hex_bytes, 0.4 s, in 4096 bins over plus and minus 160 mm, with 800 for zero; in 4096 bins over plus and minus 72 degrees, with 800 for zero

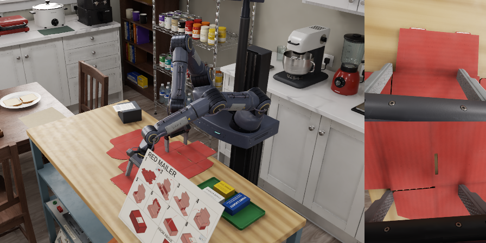R -10 1061 1666, -1 100 -3, -76 -3 -65, 110. L -187 1057 1373, -31 93 -19, -63 -5 78, 110. Base. Camera 1075, 1 48 88, 100 -2 0

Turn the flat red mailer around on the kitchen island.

4C085F8058028185CD0005CF62E74287D6DB5C1000800800800
